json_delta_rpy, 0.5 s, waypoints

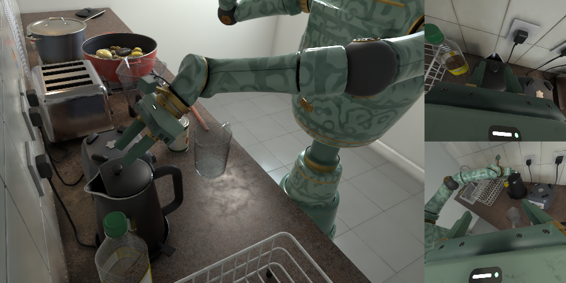R 344 -186 1442, 47 77 -43, 75 -61 -27, 110. L 711 154 1192, 76 10 -64, 14 -99 1, 41. Camera 741 645 1588, -32 -72 -61, -93 36 6

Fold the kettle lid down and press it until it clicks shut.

{"right": {"position": {"x": -0.1, "y": 0.0, "z": 0.0}}, "left": {"position": {"x": 25.3, "y": 3.4, "z": -46.8}, "rotation": {"roll": 0.0, "pitch": -0.2, "yaw": 0.0}}}
